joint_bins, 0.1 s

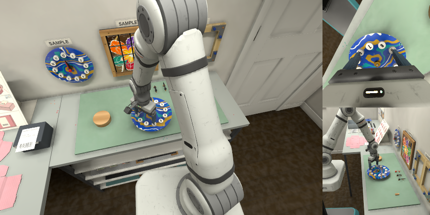R joints -24 30 125 0 25 63, 446 171 82, 0 0 -100, 63 77 0, 96. Torso joints 525. Base. Head -7 53. Camera -3 142 747, 59 -7 -80, -12 -99 0

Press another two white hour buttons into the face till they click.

128 130 128 128 126 128 223 128 128 128 128 128 128
